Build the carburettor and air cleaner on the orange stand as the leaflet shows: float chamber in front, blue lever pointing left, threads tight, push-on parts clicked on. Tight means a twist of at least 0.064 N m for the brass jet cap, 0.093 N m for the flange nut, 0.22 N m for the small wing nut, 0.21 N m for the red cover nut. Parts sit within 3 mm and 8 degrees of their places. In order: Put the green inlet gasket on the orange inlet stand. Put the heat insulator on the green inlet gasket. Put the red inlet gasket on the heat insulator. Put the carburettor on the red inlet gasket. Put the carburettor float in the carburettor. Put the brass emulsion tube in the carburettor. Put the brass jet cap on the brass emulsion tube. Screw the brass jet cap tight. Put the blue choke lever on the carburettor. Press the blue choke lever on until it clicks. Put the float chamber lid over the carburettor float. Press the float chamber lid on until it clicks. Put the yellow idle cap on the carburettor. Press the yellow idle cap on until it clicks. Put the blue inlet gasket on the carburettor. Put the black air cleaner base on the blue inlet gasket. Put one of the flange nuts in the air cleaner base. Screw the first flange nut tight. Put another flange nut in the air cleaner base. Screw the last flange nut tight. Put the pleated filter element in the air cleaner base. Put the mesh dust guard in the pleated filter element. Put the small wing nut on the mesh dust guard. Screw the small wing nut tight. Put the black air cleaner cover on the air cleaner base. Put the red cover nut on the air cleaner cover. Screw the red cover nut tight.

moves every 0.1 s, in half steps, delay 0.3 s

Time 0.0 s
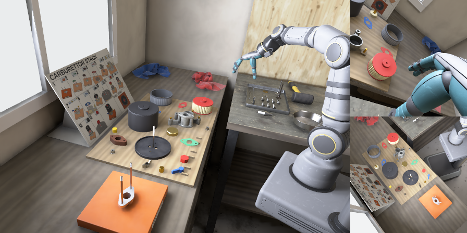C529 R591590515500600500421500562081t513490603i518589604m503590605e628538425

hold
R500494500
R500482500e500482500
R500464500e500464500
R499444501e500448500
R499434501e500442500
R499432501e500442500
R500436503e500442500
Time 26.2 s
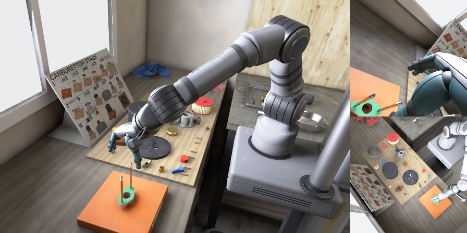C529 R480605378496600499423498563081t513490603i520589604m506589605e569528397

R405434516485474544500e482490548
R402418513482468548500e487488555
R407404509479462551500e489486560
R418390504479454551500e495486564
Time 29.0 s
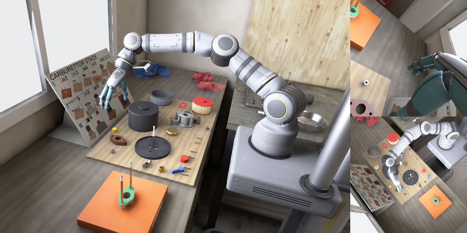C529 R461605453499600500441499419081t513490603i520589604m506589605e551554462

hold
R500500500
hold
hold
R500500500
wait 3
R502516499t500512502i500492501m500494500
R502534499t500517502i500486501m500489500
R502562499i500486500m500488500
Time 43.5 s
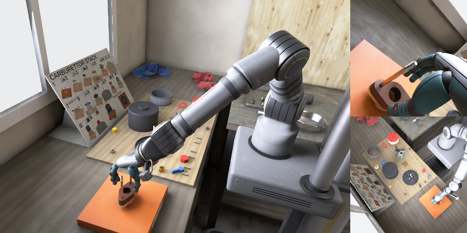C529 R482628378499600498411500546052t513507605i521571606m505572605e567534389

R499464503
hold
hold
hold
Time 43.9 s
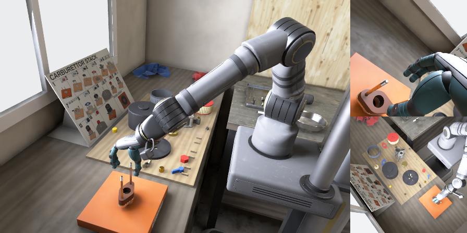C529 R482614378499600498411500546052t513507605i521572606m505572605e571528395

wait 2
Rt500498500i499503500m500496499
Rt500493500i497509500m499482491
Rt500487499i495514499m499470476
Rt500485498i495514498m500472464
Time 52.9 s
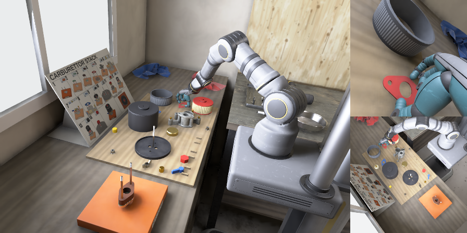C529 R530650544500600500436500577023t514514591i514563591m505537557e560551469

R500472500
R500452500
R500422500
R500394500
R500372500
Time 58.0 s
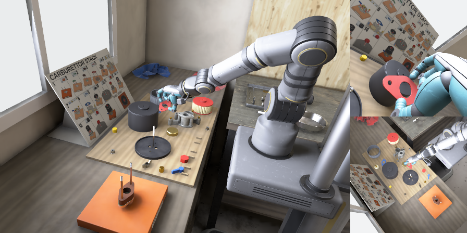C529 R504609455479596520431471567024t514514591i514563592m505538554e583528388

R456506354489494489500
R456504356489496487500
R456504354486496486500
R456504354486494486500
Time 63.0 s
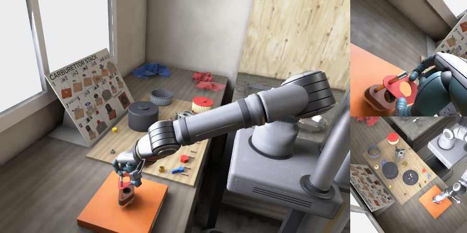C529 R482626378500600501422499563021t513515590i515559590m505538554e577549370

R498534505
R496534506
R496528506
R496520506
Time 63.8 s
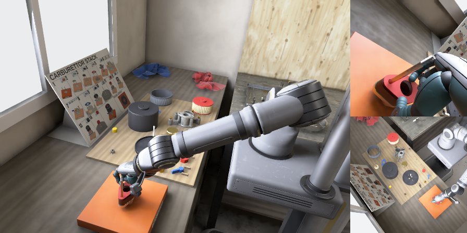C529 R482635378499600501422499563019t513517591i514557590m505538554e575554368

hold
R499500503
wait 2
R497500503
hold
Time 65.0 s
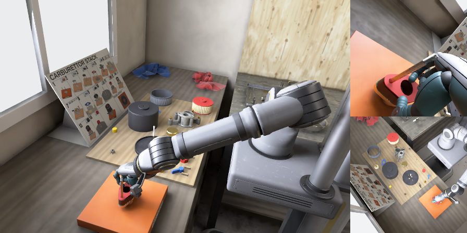C529 R482635378499600501422499563017t513518590i514557590m505538554e575554368

Rt498495500i499509501m500500505
Rt498492501i498512501m500500505
Rt500493500i499510500m500500505
Rt501496500m500499504
Rt501498500m500499503
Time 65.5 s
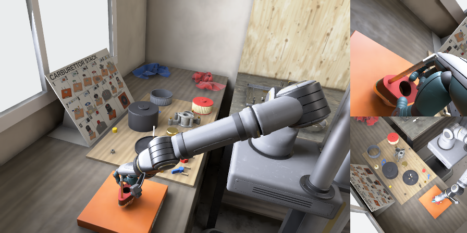C529 R482635378500600501422499563022t512515590i514562591m505537557e575554368

hold
R499498503
R497494503
R496488506
R498472505
R498454505
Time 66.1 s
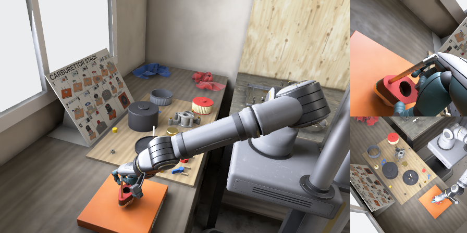C529 R482635378500600501422499563031t513509591i513570591m505536562e575554368

R499422503
R499398503
R501394502
R501406502
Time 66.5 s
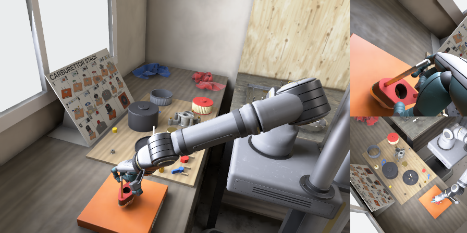C529 R482632378500600501422499563031t513509591i513570591m505536562e575552369

R501432502
R499456503
R499476503
hold
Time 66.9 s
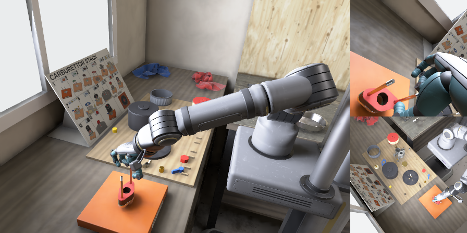C529 R482617378499600501422499563031t513509591i513570591m505536562e578545372

hold
hold
hold
Rt500500501i500501502m500500501
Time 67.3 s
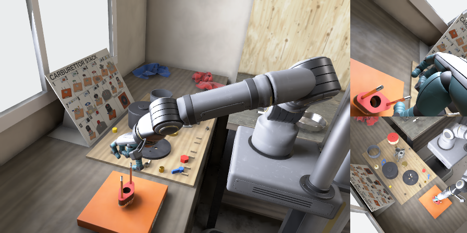C529 R482612378500600501422499563031t513509591i513570591m505536562e579543373

Rt501497506i501505508m499501510
Rt501491511i502512512m499511528
Rt500484511i505515511m499537540
Rt501484506i506512505m501549531
Rm501541515
Rt499495500i503502500m501524502
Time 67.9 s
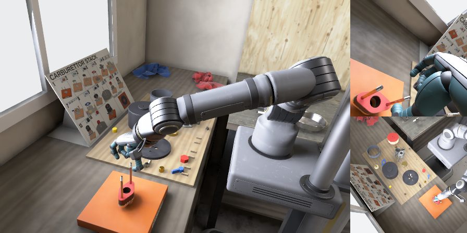C529 R482612378500600501422499563039t514506597i513576599m504537574e579543373

hold
hold
hold
R505500519500490500500t500510501i500492501m500494500
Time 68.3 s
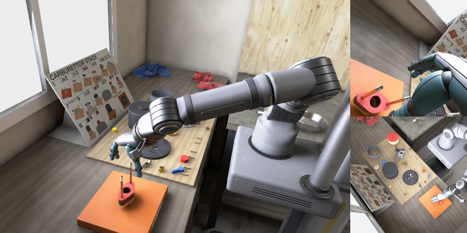C529 R482612378500600501422499563081t514490603i519589604m505586606e579543373

R515504537500480500500t500512501i500488501m500489500
R524506561500466500500t500513501i500488501m500488500
R531510580500458500500t500505500i500496500m500489500
R538512597500448500500t500505500i500496500m500495500
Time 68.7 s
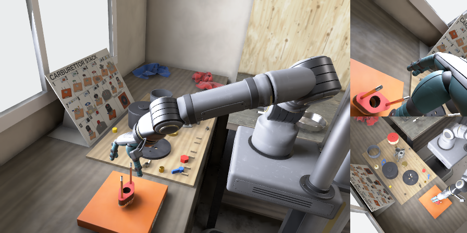C529 R482612379500600501421499561079t513494604i520584605m505587605e579543373

R545516609500442500500t500502500i500501500m501500500
R548518617499436498500t500507500i500498500m500499500
R550520618499436498500t500501500i500501500m500499500
R544516601499444498500t500504500i500498500m500497500
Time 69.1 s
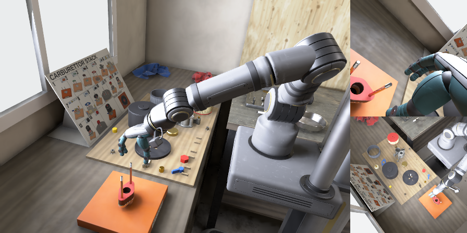C529 R487613391499600501409499542059t513503604i520576606m505575605e582533381

R531508574500458500500t500498500i500498500m500499500
R522502550501472502500
R514502535500480500500
R512502532500484500500
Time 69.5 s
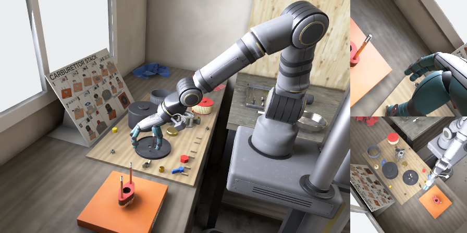C529 R494617408500600500401500511055t513507605i520575606m505574605e581520405

R511502532500484500500
R511502532500484500500
R511500532500484500500
R511502532500484500500
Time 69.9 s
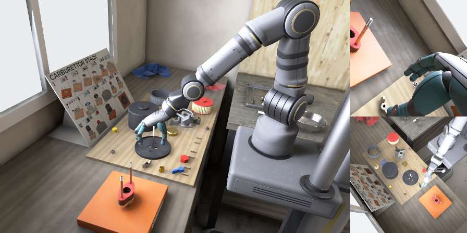C529 R497617414500600501400500499056t513505605i520574606m505574605e581518417

R513502534500482500500
R517504543500476500500e508500542
R522506556498470501500e506502543
R524506566498464501500e506502543
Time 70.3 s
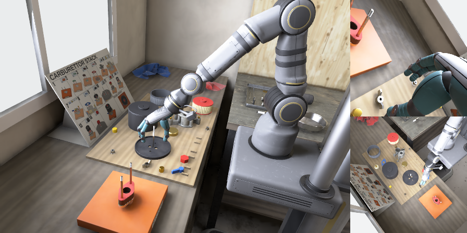C529 R499618419500600501400500491056t513505605i520574606m505574605e582517424

R528508577499458503500
R535510596499448503500
R543514616501436502500
R552518632500428500500
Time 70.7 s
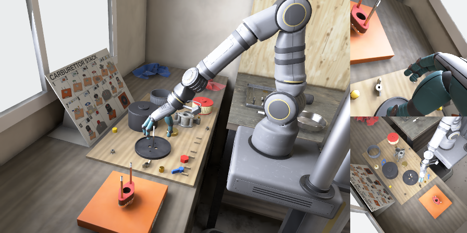C529 R502619426500600500403500475056t513505605i520574606m505574605e583517430

R557520639500424500500
R560522642499424498500
R560520642501424497500
R560522642501424497500
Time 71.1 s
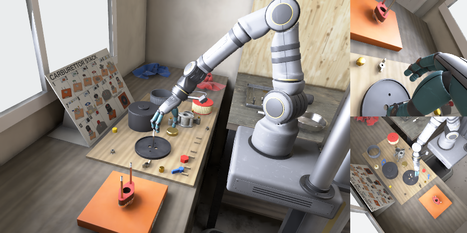C529 R508621443499600500416499445056t513505605i520574606m505574605e582519438

R559520640501424497500
R557520634501426497500
R553518625501432497500
R547518610502440499500
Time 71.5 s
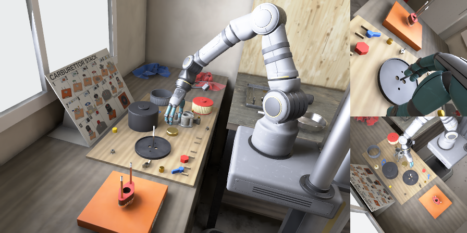C529 R517624465499600500445499416056t513505605i520574606m505574605e578525453

R540514596500448500500
R533512579500456500500
R527508563500466500500
R518506540502478499500
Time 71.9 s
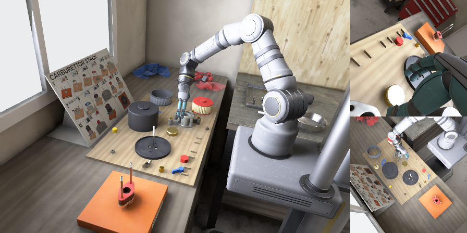C529 R525627484499600500479500402056t513505605i520574606m505574605e575535465

hold
hold
hold
hold
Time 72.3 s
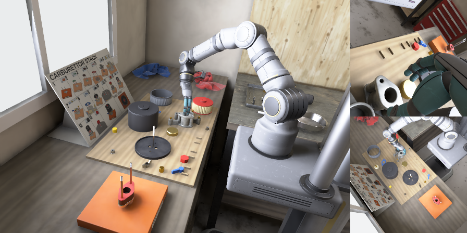C529 R529628494499600500497500400056t513505605i520574606m505574605e573542471

hold
hold
R499500496
hold
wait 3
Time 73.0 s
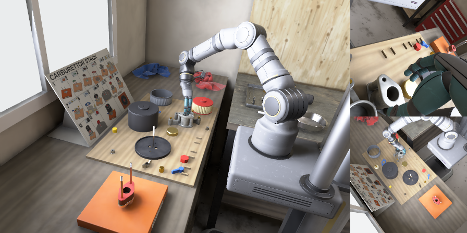C529 R530628494500600500498500400056t513505605i520574606m505574605e573542471

R500514500
R500528500
R500538500
R500536500
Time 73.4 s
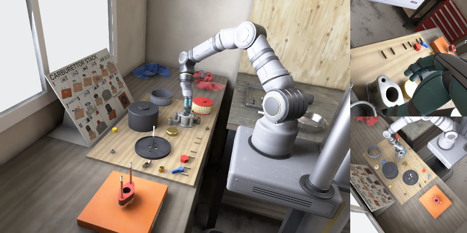C529 R529628494500600500498500400056t513505605i520574606m505574605e573542471

R500528500
R500520500
hold
hold
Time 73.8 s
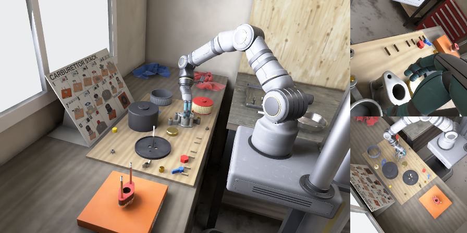C529 R530633494500600500498500400056t513505605i520574606m505574605e572544472

hold
Rt500503500i500499500m500497500
Rt500505500i500496500m500495500
Rm500495500
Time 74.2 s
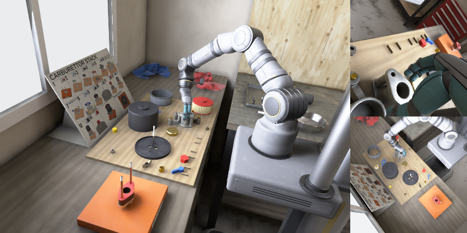C529 R530635494500600500498500400056t513505605i520574606m505574605e572545473

Rt500504500i500497500m500495500
Rt500504500i500496500m500495500
Rt500504500i500496500m500495500
Rt500504500i500496500m500495500
Rt500504500i500495500m500495500
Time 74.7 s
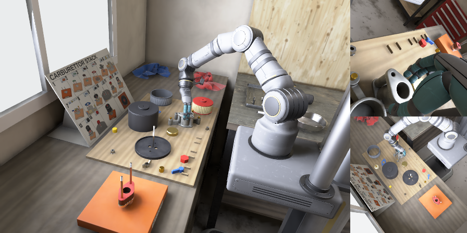C529 R530635494500600500498500400047t513510605i520570606m505569606e572545473

Rt500499500i500495500m500497500
Ri500494500m500500499
Rt500507499i500497499m500496499
Rt501521496i499492498m500491497
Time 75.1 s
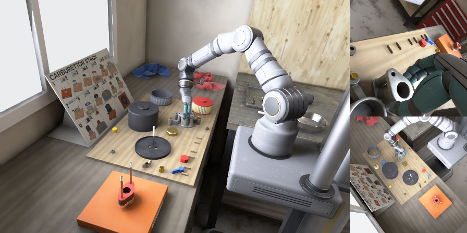C529 R530635494500600500498500400039t513513605i520565606m505563606e572545473

Rt502532491i498487496m500486495
Rt503530492
Rt503530491i499485497m499485495
Rt503530491
Rt503531490i498484496m499484495
hold
Rt503532489m500484494
Ri498483496m500483494
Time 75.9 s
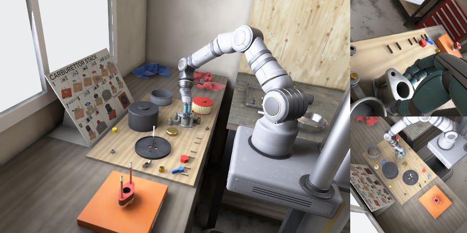C529 R530636494500600500498500400035t513515604i521563605m505561605e572545473

Rt503533489
R500496500
R500482500500502500500
R498464494500504500500
R490442480500514500500
R483428462500522500500
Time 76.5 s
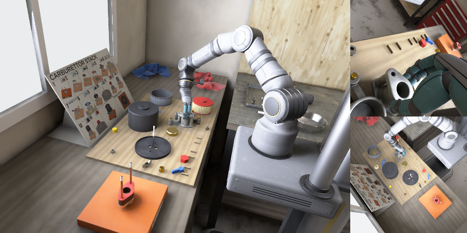C529 R530635494500600500498500400035t513515604i520563605m505561605e572545473

R472422434500532500500
R463424411500538500500
R456432393500542500500
R451442382500544500500
